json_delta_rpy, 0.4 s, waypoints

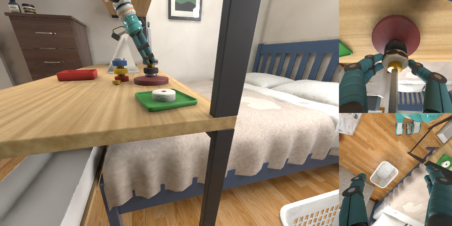R 335 -161 363, 0 0 -100, 0 100 0, 126, tips 0 -75 146, 12 74 147, -12 74 147. L 601 438 91, 28 -33 -90, 75 66 0, 51, tips 0 34 145, 12 -33 146, -12 -34 147. Base. Head 34 23. Camera 168 52 108, 76 52 -39, 56 -83 0

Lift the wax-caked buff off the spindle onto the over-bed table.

{"right": {"position": {"x": -0.1, "y": 0.0, "z": 0.0}}, "left": {"position": {"x": -0.2, "y": -0.1, "z": 21.6}, "grip": 0.28, "thumb": {"thumb_x": 0.0, "thumb_y": -16.1, "thumb_z": -3.9}, "index": {"index_x": 0.0, "index_y": 11.8, "index_z": -1.9}, "middle": {"middle_x": 0.0, "middle_y": 13.9, "middle_z": -2.0}}, "head": {"pan": -0.1, "tilt": -0.1}}
